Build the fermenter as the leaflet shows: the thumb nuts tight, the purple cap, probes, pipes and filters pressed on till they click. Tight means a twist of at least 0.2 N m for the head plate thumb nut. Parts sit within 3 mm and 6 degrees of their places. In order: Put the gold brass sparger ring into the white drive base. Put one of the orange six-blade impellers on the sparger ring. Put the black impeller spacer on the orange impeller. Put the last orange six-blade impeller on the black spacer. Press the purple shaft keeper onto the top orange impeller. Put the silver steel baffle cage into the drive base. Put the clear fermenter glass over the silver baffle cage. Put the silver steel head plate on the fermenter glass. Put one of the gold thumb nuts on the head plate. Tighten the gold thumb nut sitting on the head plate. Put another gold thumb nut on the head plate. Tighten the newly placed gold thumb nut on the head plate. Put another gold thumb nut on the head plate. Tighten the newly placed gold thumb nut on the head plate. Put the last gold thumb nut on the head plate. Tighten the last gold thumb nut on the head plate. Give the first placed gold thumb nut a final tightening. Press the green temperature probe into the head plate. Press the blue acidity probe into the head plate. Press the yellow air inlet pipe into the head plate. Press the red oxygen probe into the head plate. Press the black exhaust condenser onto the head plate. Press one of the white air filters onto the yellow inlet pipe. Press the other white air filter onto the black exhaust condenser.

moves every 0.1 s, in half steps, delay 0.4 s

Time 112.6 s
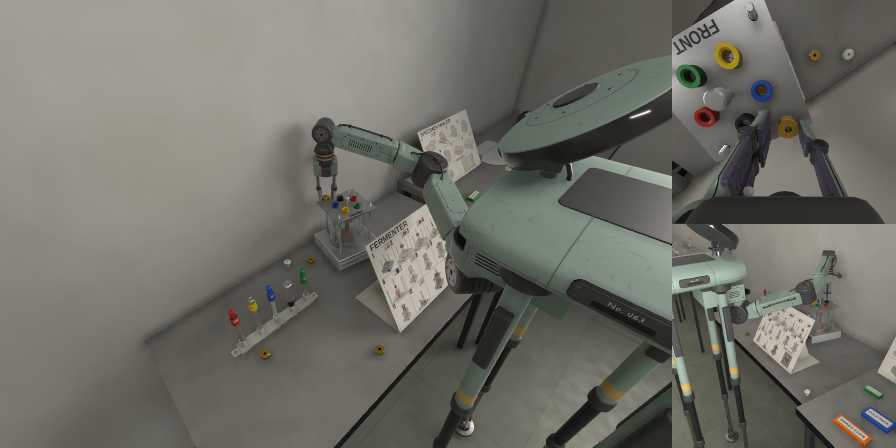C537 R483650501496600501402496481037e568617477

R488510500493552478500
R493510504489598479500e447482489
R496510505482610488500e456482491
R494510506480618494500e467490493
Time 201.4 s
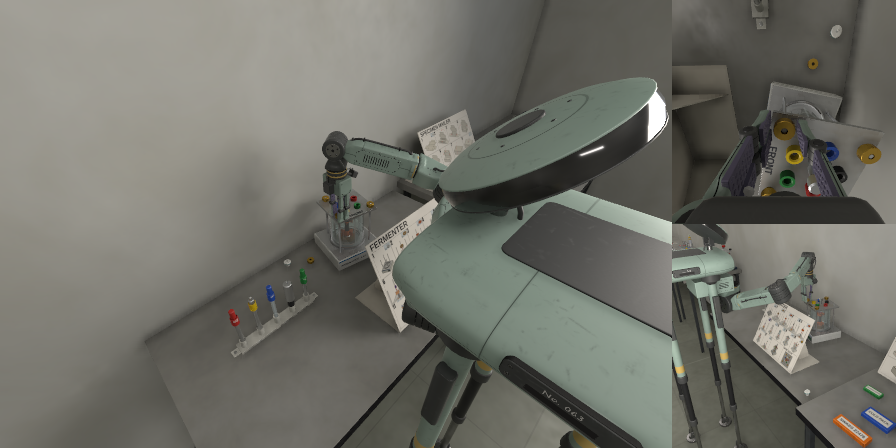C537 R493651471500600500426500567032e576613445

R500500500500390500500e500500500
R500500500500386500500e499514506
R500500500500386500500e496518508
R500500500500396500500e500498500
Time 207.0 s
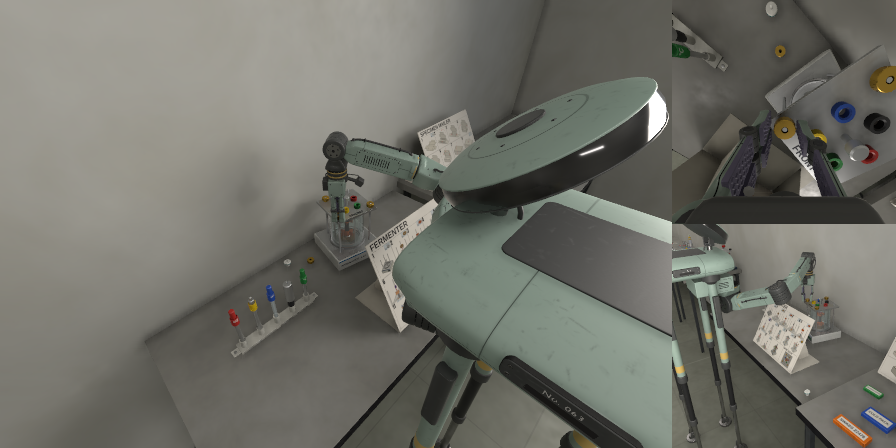C537 R493651471500600500499500600032e577614445

R500500500500388500500e497496499
R500498500502388499500e498508504
R500500500500390500500e500500500
R500500500500388500500e500500500
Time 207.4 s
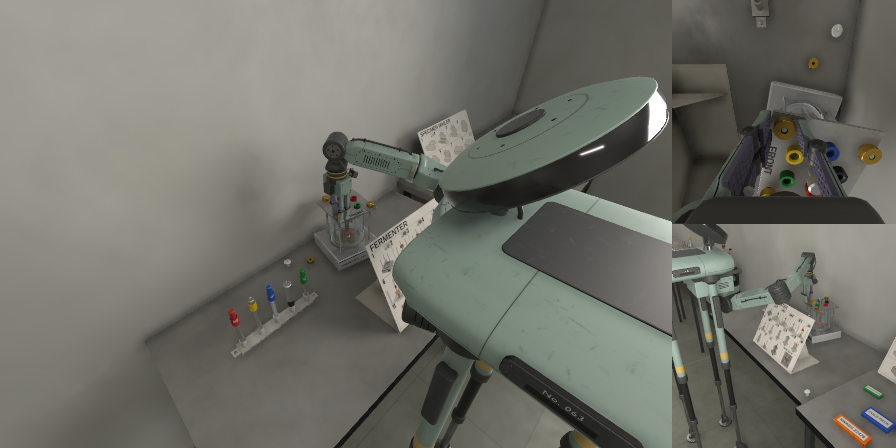C537 R493651471500600500426500567032e577613445

R500500500500390500500e499494498
R499500498500388500500e500498500
R500500500500386500500e498510504
R500500500500396500500
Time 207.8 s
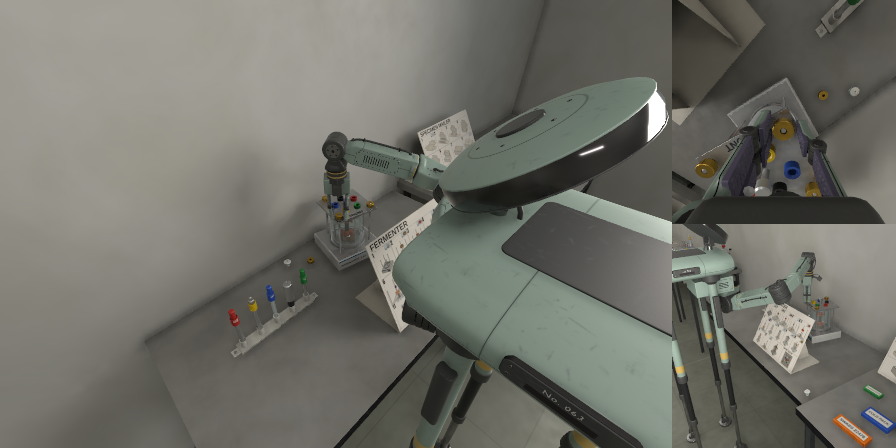C537 R493651472500600500400500491032e576613445

R501500502500432500500
R500500500500476500500
hold
hold
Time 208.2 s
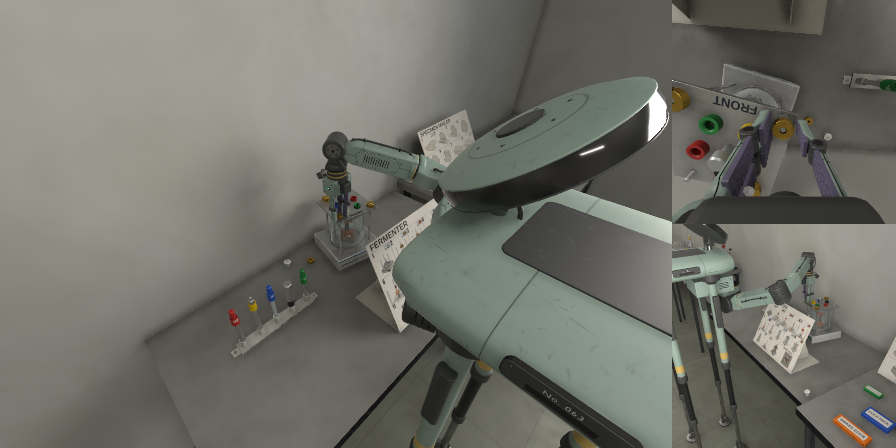C537 R493651471500600500439500421032e576613445

R501500502500546500479e503480493
R501500502500592500500
R500498500500610500500e506466487
R500500500500612500500e506464484
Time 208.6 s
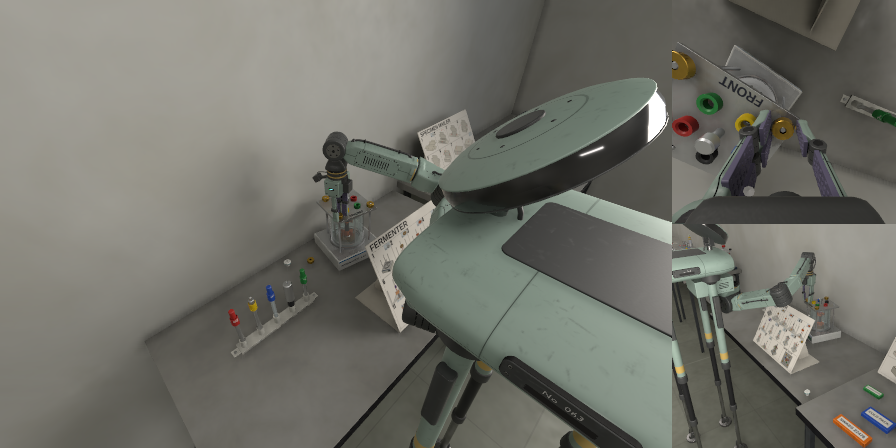C537 R493651471500600500456500410032e576617446

R500500500500614500500e503462483
R500500500500612500500
R500500500500612500500
R502500499500612500500e500486493
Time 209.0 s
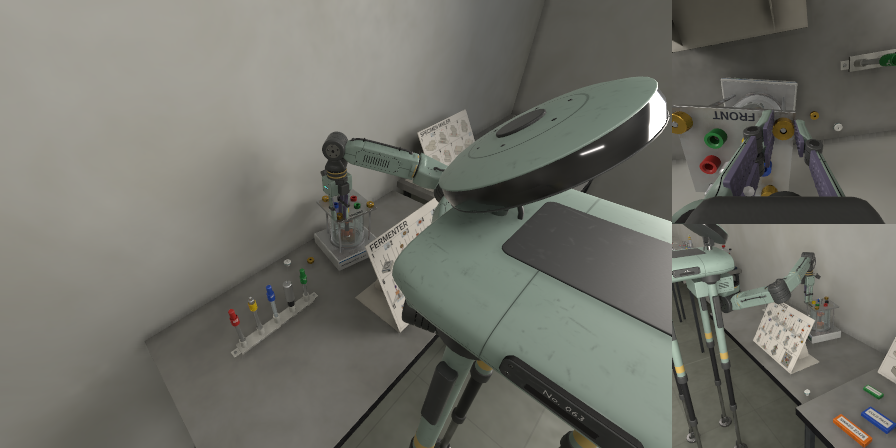C537 R493651471500600500411500454025e577612445

R502500499500612500500
R502500499500614500500e501504502
R502500499500614500500
R502500499500612500500e501502502
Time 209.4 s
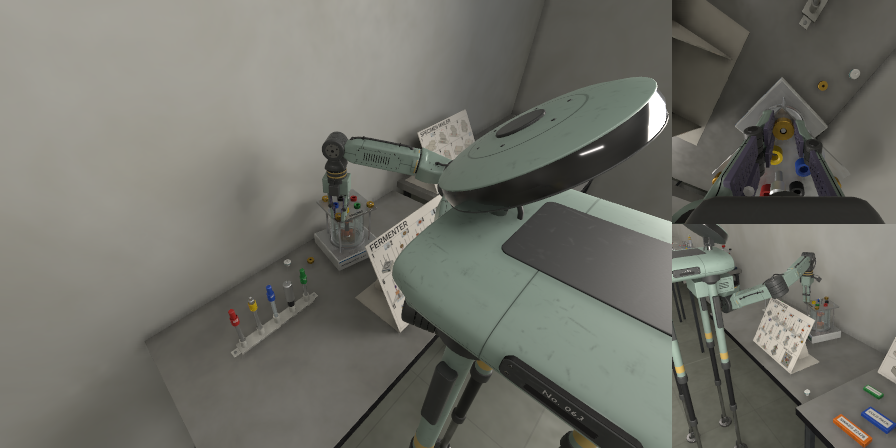C537 R493651471500600500406500535024e577605442

R502500499500610500500
R502500499500612500500e501504502
R501500497500612500500
R501500497500612500500e499508503
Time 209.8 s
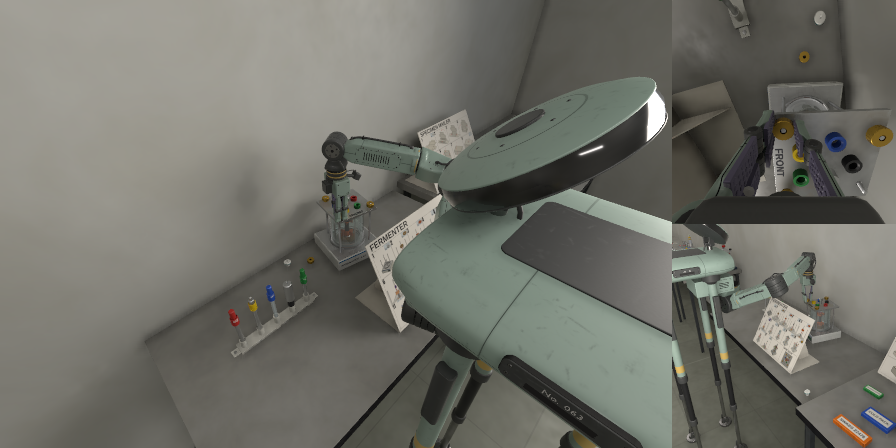C537 R493651472500600500462500593024e577604441

R501500497500610500500
R501498497500614500500e500500500
R501498497500612500500e500498500
R501498497500612500500e499504503
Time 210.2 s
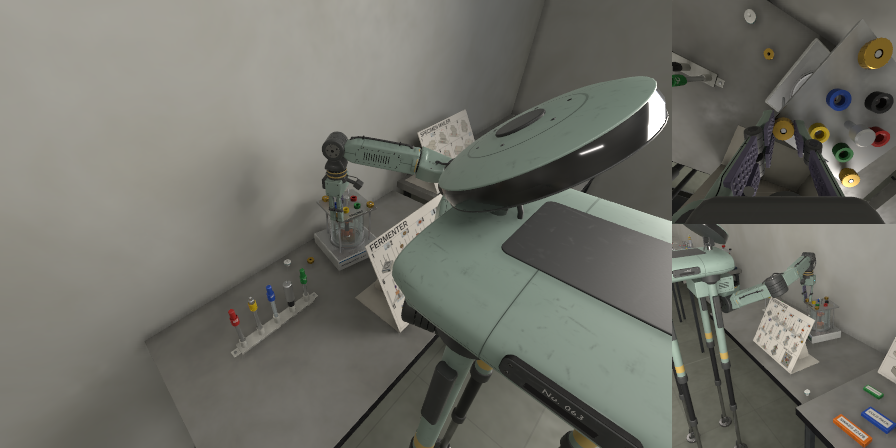C537 R493651472500600500543500590024e577604441

R501498497500610500500e500500500
R498498497500612500500e498502501
R498498497500612500500e500500500
R499498498500612500500
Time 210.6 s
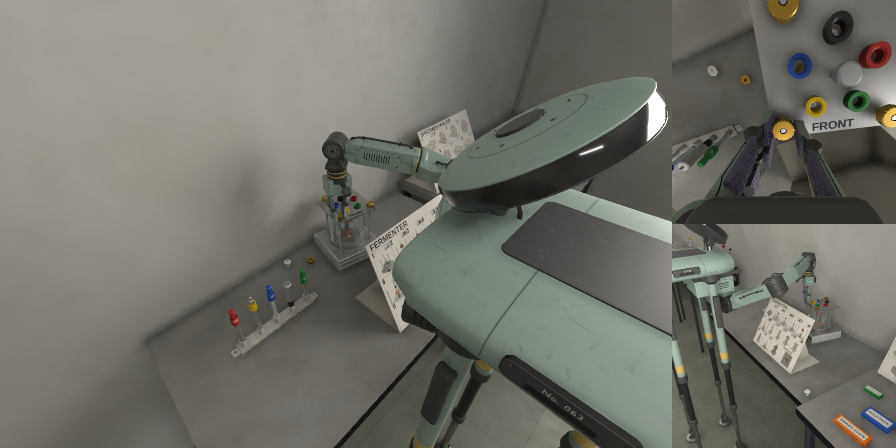C537 R493651472500600500596500530024e577604441

R499498498500612500500e500500500
R499498498500610500500
R499498498501612502500
R499498498501596502510e501496497
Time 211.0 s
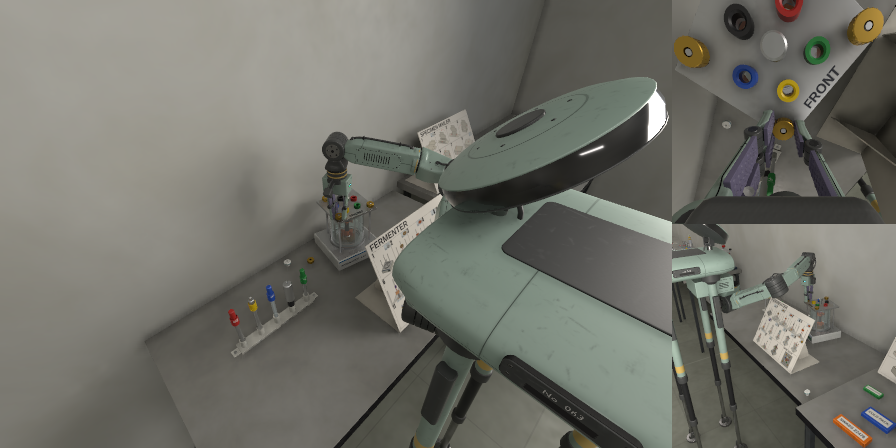C537 R494651472500600500586500449024e577605441

R497498499500522500508
R498498501500442500500
R500500500500400500500
R502502499500392500500e500534514
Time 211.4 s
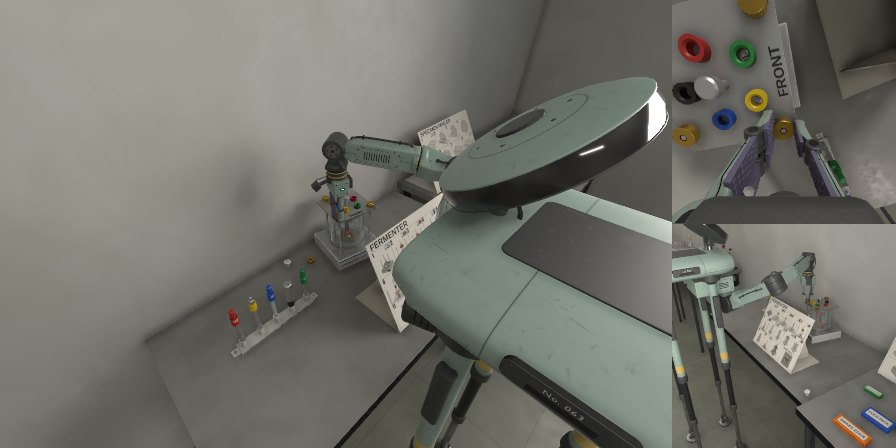C537 R494651471500600500523500403024e577602440

R500500500500392500500
R500500500500392500500e496528512
R500502500500392500500e499506503
R500500500500392500500e500498500
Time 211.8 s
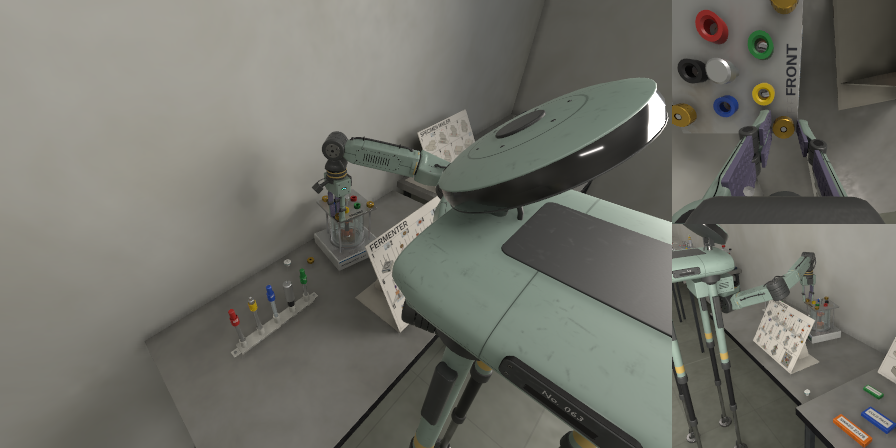C537 R493651471500600500559500420032e577608443

R500498500500392500500e498502501
R500500500500392500500e499496498
R500502500500392500500
R500500500500392500500e500500500
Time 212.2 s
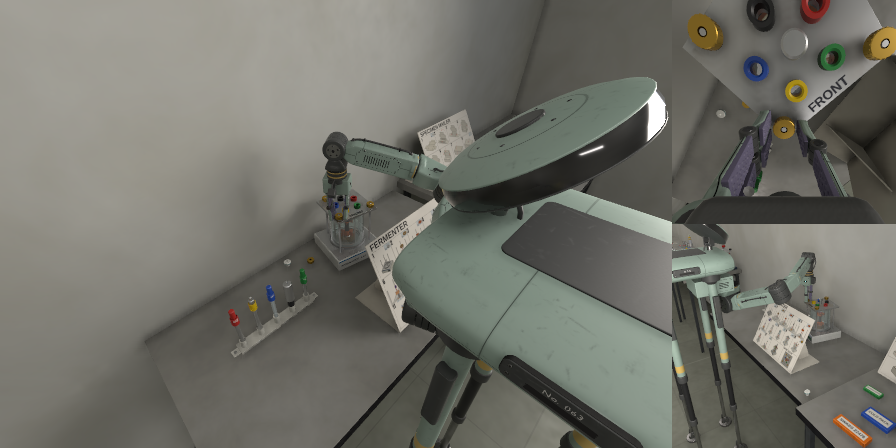C537 R493651471500600500599500486032e577613445

R500500500500392500500e499492498
R500498500502394499500e499506503
R500500500500392500500e500498500
R500502500500394500500e499496498
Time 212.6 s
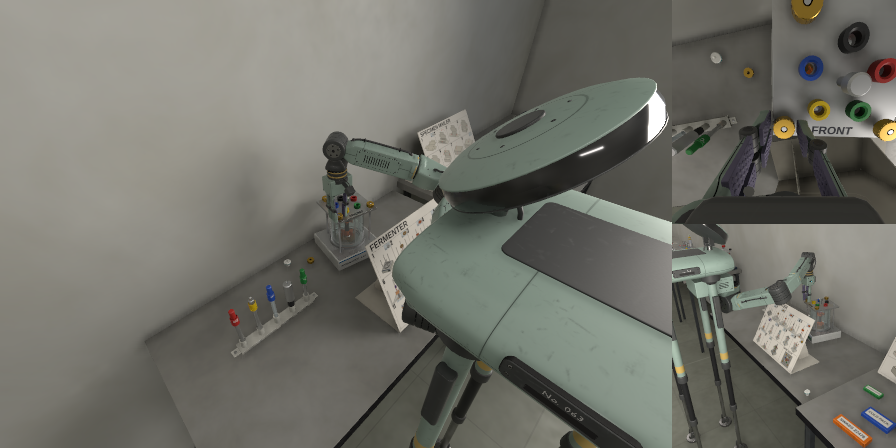C537 R493651471500600500579500561032e577614445

R500500500500394500500e501494497
R500500500500394500500e499496498
R500500500500394500500e498506504
R500500500500390500500e500498500
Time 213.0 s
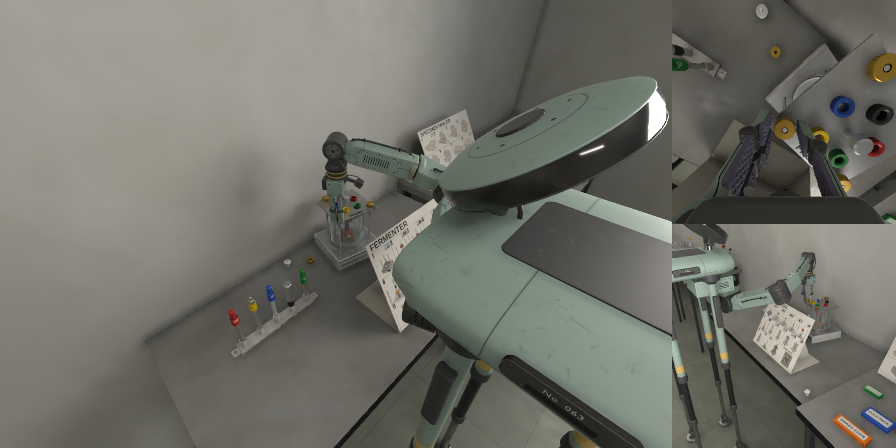C537 R493651472500600500511500599032e576613445

R500500500500392500500e500498500
R500500500502392499500e498504501
R500500500500392500500e499496498
R500500500500390500500e498502501
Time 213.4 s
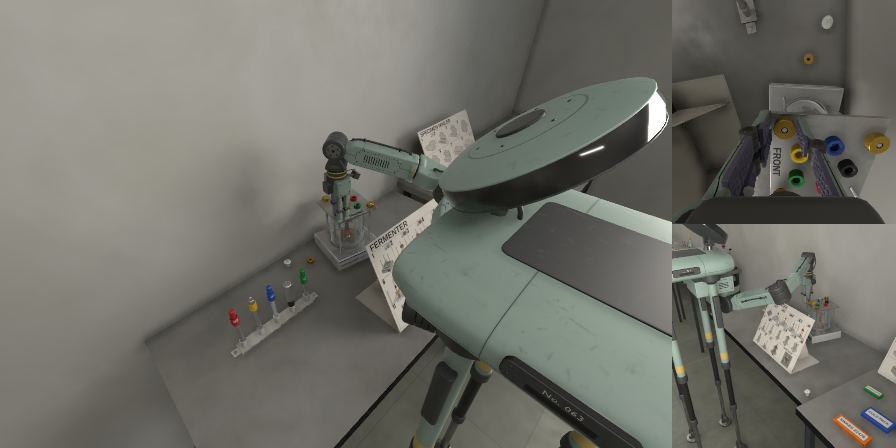C537 R493651471500600500438500578032e576613445

R500498500500392500500e500500500
R500500500500392500500e500500500
R501500502500392500500e499508503
R500500500500406500478
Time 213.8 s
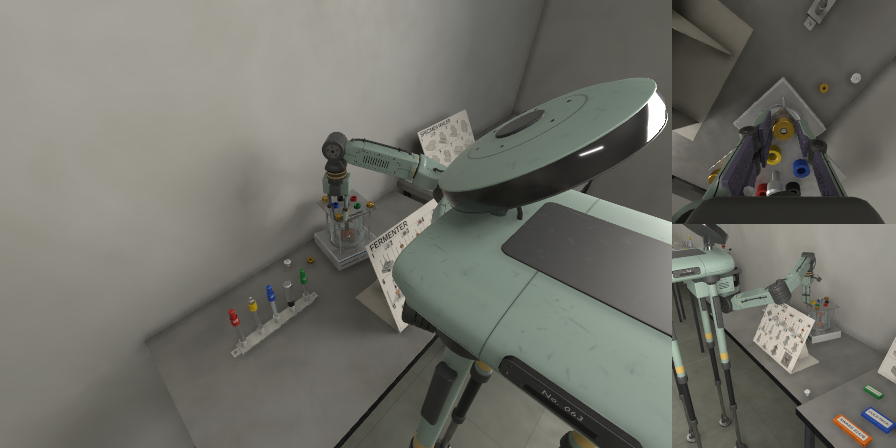C537 R493651471500600500400500509032e576613445

R500502500500482500500e501506502
R500500500500560500500
R502498499500600500500e504468488
R502498499500608500500
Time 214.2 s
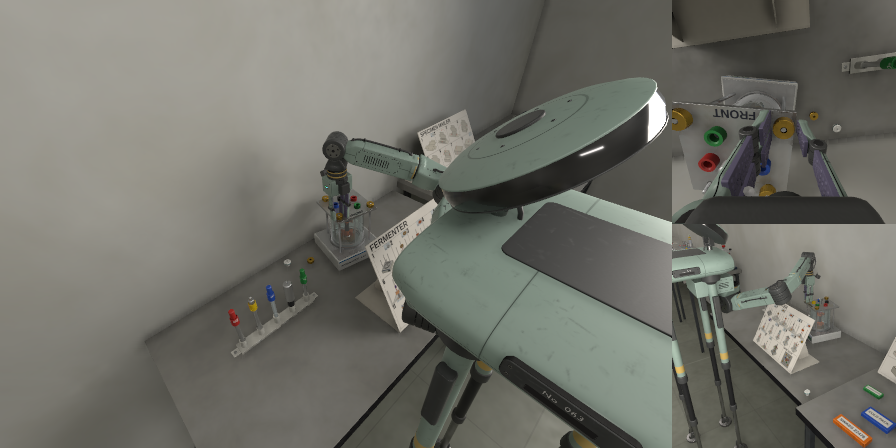C537 R493651471500600500423500436032e576614445

R502498499500610500500e505466485
R501498497500608500500e501460483
R501498497500608500500
R501498497500608500500e501488494
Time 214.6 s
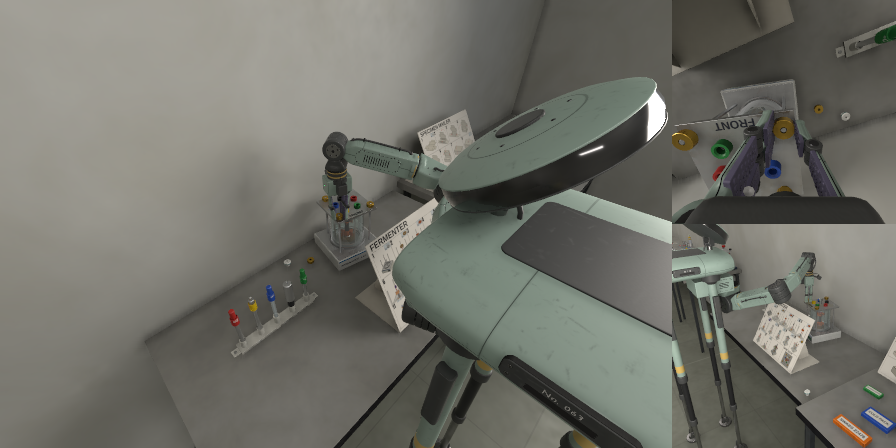C537 R493651472500600500404500472025e577612445

R501498497500610500500
R501498497500610500500e499496498
R501498497500608500500
R501498497500608500500e499504503
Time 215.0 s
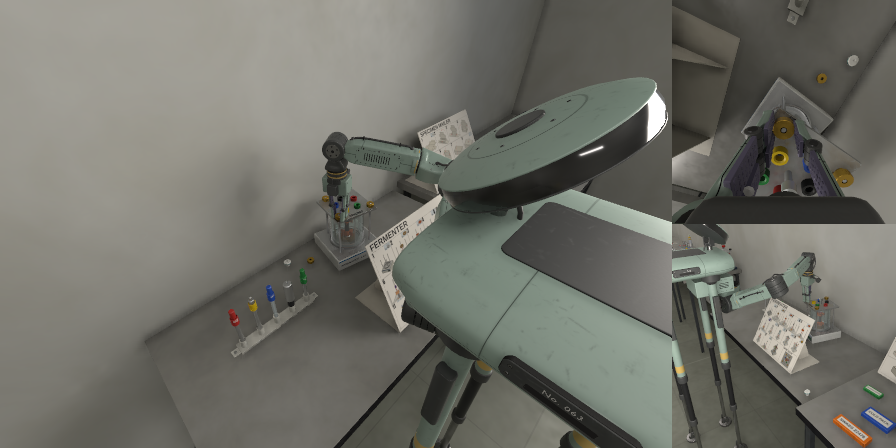C537 R493651472500600501413500549024e577605442

R501498497500608500500
R499498498500606500500e499496498
R499498498501608502500e501504502
R499498498501608502500
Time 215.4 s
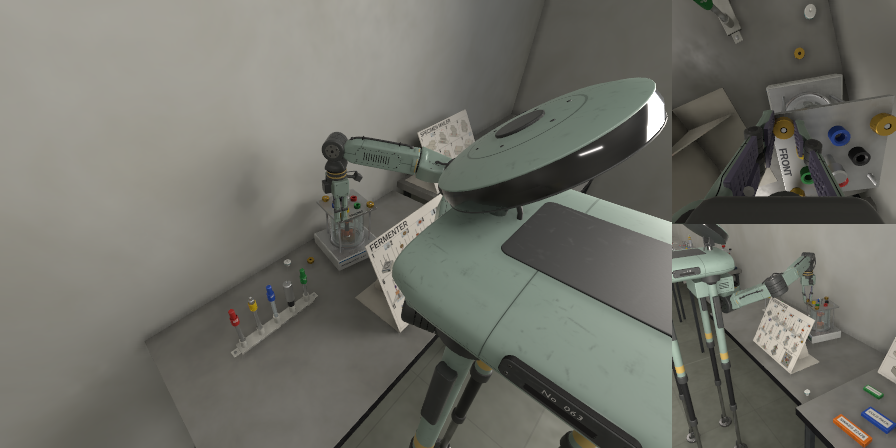C537 R493651472501600501475500597024e577604441

R499498498501606502500e500502500
R499498498500608500500
R499498498500610500500e499506503
R500498500501610502500
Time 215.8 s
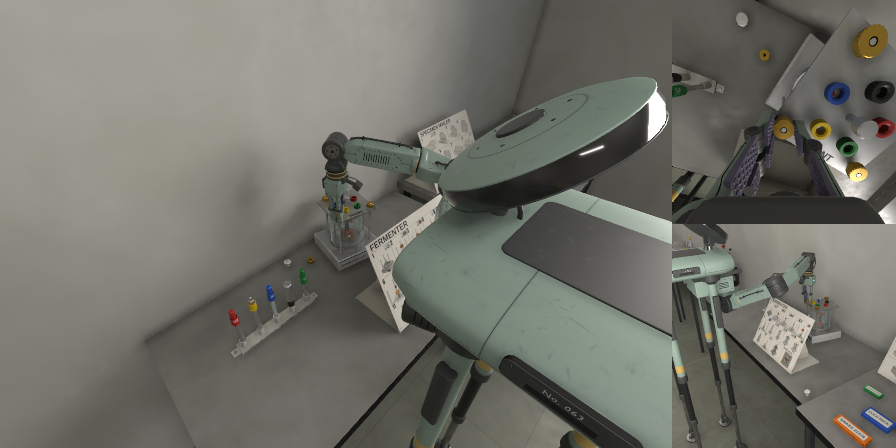C537 R493651472500600500552499586024e577605441

R500498500501608502500e500500500
R500498500501602502500e500500500
R500498500500568500500
R500498500500526500500
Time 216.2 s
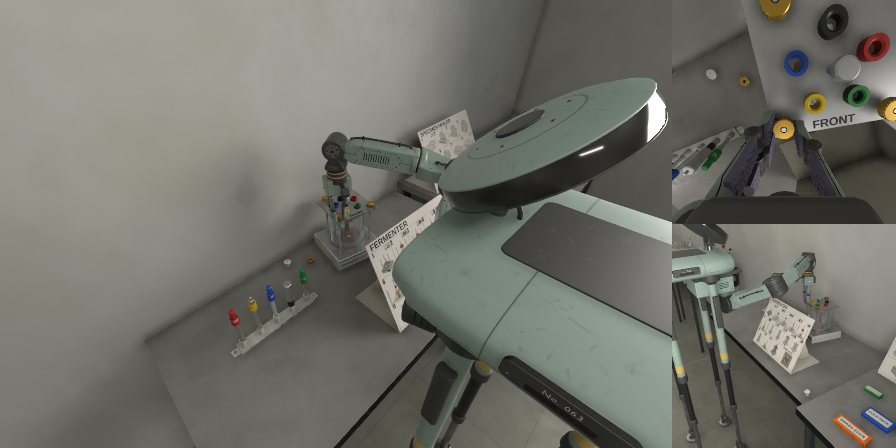C537 R493651471501600500597499524024e577605441

hold
hold
hold
hold
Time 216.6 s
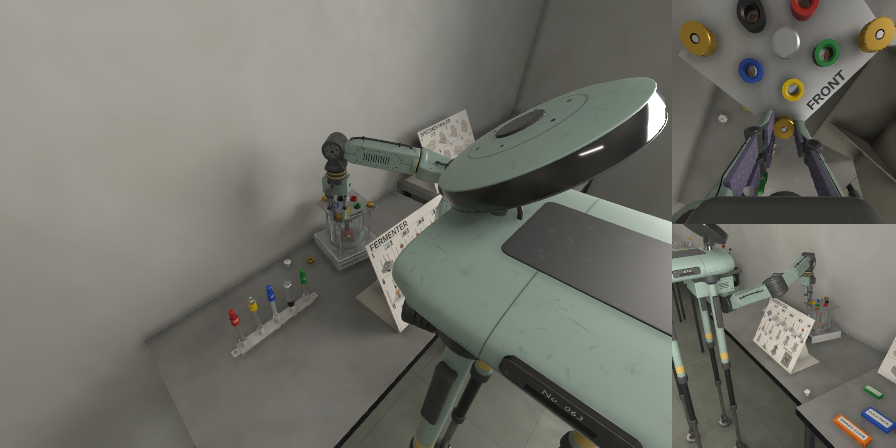C537 R493651471500600500595500468024e577604441

R501496502
hold
hold
R501496502500546500500e501504502
R501496502500584500500e501504502
R503496501500566500500
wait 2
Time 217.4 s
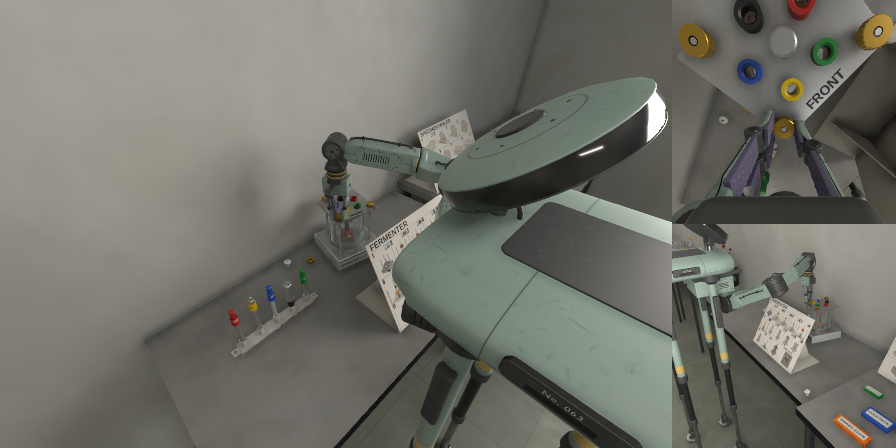C537 R493651471500600500593500464024e577604441

R503496501502506499500
hold
hold
R503496501500504500510
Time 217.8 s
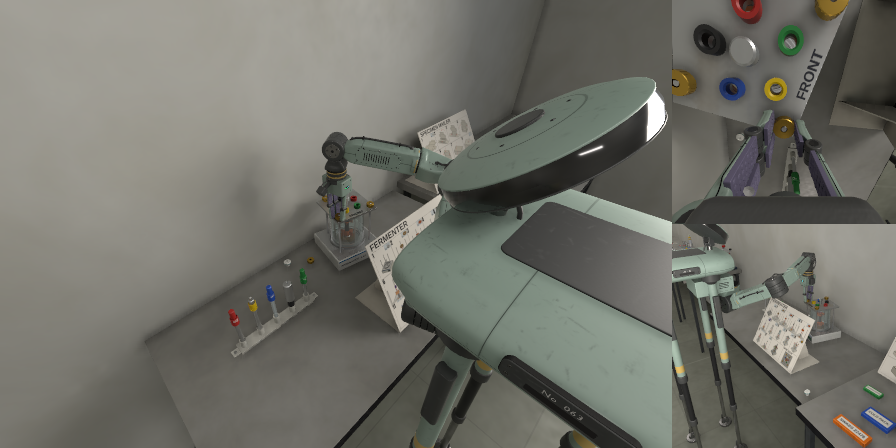C537 R493651471500600500575500434024e577605442

R503496501500504500508
hold
R500500500
R500498500
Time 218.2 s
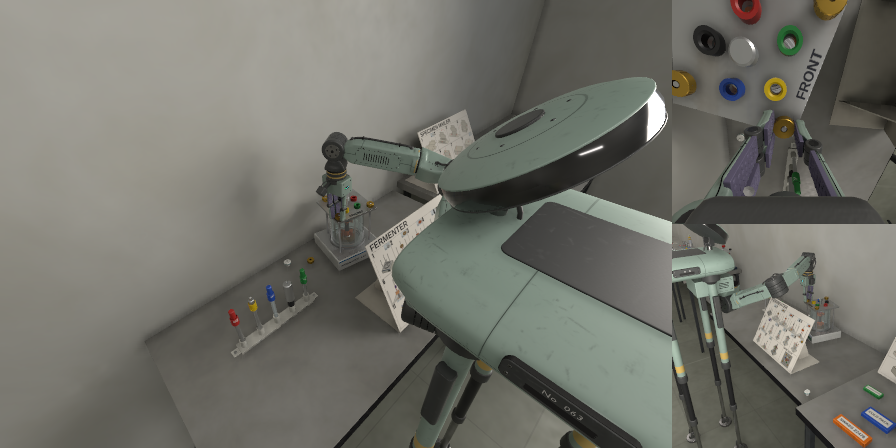C537 R493651471500600500574500433025e577605441

R500486500
R497474499500498500500
R486464497500488500500
R473460496500478500510
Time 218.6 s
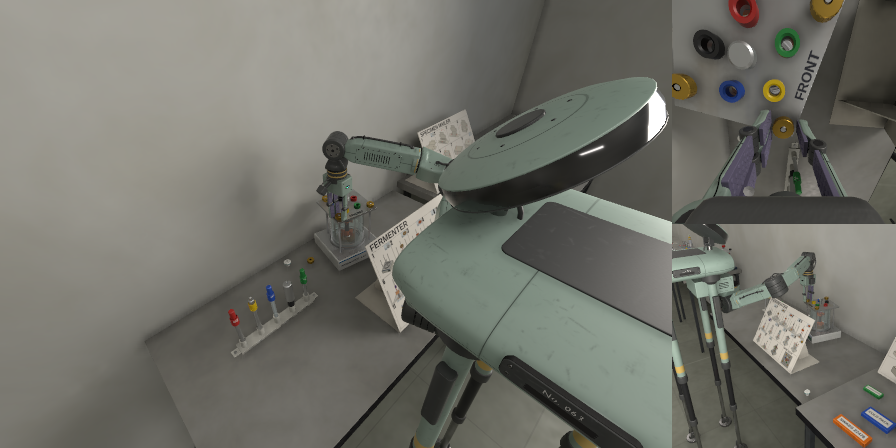C537 R494651471500600500573500432032e577605441

R462470496500470500500
R457488497502466499500
R450504497502464499500
R450516497500466500500
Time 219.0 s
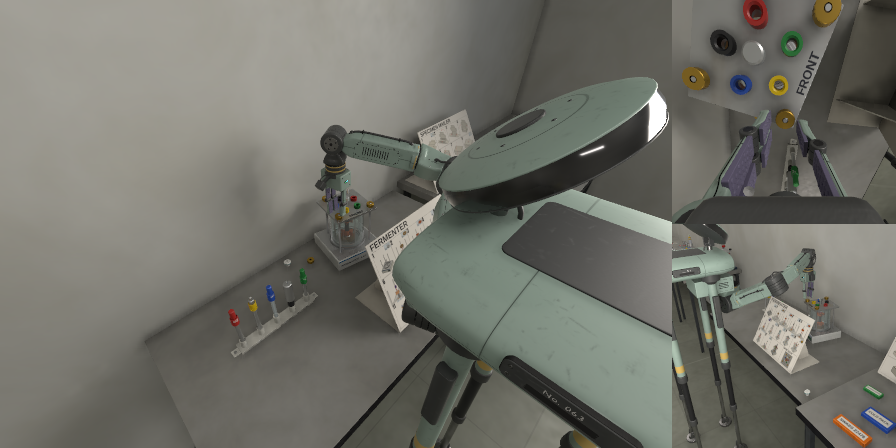C537 R492644471500600500577500436032e576603441

R450532497500466500500e461516516
R454544499500466500500
R462550501500466500500
R468554502500466500500
